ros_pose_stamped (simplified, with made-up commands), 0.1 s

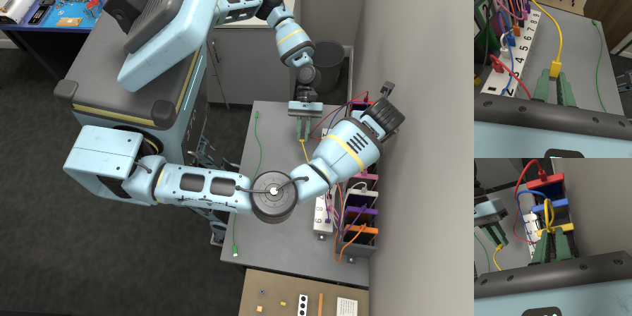R 571 72 218, 0 49 -87, 100 0 0, 11. L 389 84 91, 0 -86 -50, -100 0 0, 14. Base. Camera 430 -486 1025, -23 44 -87, 97 20 -16
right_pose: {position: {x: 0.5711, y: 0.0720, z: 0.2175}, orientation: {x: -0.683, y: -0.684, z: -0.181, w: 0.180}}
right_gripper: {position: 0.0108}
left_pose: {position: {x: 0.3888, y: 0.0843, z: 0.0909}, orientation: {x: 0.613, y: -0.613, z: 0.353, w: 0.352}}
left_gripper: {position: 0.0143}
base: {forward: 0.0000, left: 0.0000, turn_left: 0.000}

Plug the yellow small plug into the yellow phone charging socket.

right_pose: {position: {x: 0.5721, y: 0.0741, z: 0.2035}, orientation: {x: -0.684, y: -0.684, z: -0.181, w: 0.179}}
right_gripper: {position: 0.0004}
left_pose: {position: {x: 0.3887, y: 0.0842, z: 0.0912}, orientation: {x: 0.612, y: -0.613, z: 0.353, w: 0.352}}
left_gripper: {position: 0.0004}
base: {forward: -0.0001, left: 0.0001, turn_left: 0.000}
